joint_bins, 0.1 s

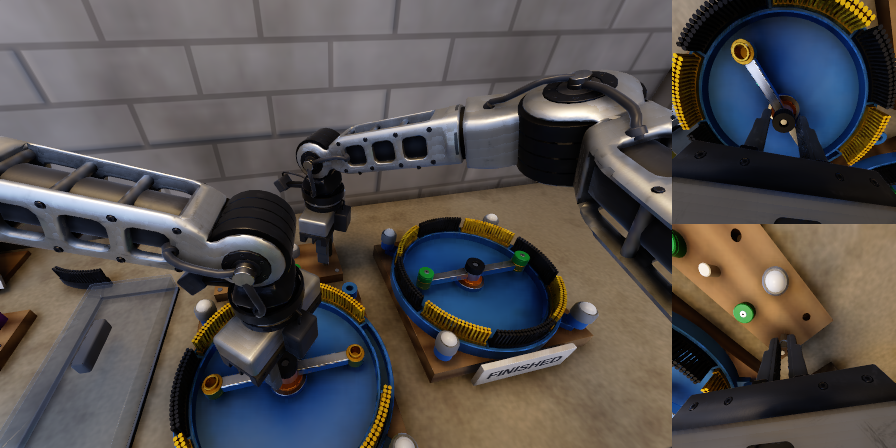R joints 98 16 -114 73 -76 72 -7, 519 -77 52, 0 0 -100, 87 -48 0, 11. L joints 103 16 -106 119 -85 73 149, 307 11 85, 0 0 -100, 75 -66 0, 35. Torso joints 411. Base. Camera 124 -17 446, 76 -16 -63, -20 -98 0

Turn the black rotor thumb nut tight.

128 128 128 128 128 128 128 19 128 128 128 128 128 128 141 54 128 128 128 128
